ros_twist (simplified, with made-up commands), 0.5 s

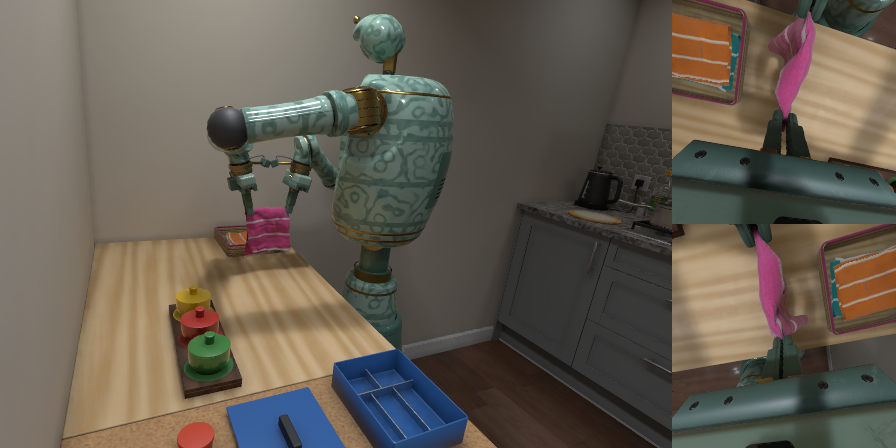R 287 74 200, 15 16 -98, 75 -66 0, 2. L 373 173 199, -14 -17 -98, -75 66 0, 8. Base. Camera -274 1217 537, 31 -91 -28, -93 -35 10

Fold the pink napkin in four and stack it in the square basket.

right_twist: {linear: {x: -0.015, y: 0.036, z: -0.001}, angular: {x: -0.01, y: 0.00, z: 0.09}}
right_gripper: {position: 0.002}
left_twist: {linear: {x: -0.024, y: 0.044, z: 0.001}, angular: {x: 0.01, y: 0.00, z: 0.09}}
left_gripper: {position: 0.005}
cmd_vel: {linear: {x: 0.007, y: -0.010}, angular: {z: -0.101}}
